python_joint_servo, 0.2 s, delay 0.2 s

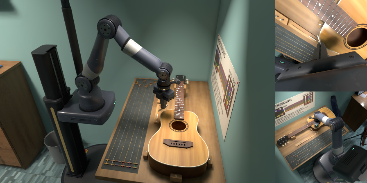R joints 7 34 88 4 59 -61, 504 -44 122, -1 6 -100, 78 -62 -5, 2. Torso joints 527. Base. Camera 568 -975 816, -18 82 -54, 98 19 -4
arm.servo_j([0.129, 0.602, 1.531, 0.070, 1.028, -1.065])
arm.gripper.move(0.002)
torso.move(0.527)
base.move(0.000, 0.000, 0.000)

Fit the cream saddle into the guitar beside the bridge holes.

arm.servo_j([0.280, 0.683, 1.379, 0.107, 1.111, -0.924])
arm.gripper.move(0.000)
